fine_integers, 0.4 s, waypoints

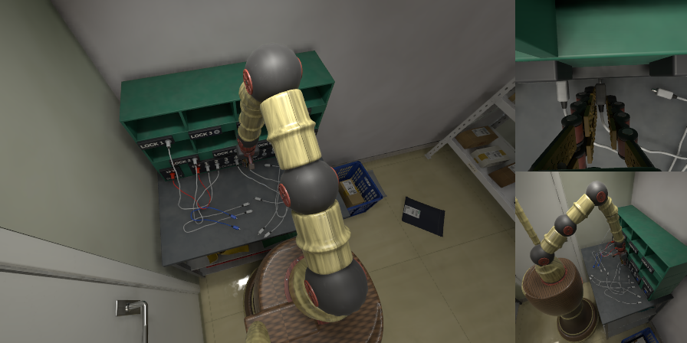R 627 71 888, 22 0 -98, 0 -100 0, 12. Base. Camera 44 176 1824, 48 -13 -87, -26 -97 0
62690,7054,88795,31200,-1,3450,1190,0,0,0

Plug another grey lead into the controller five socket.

64101,7077,89072,31208,-9,3587,4,5,-3,-2
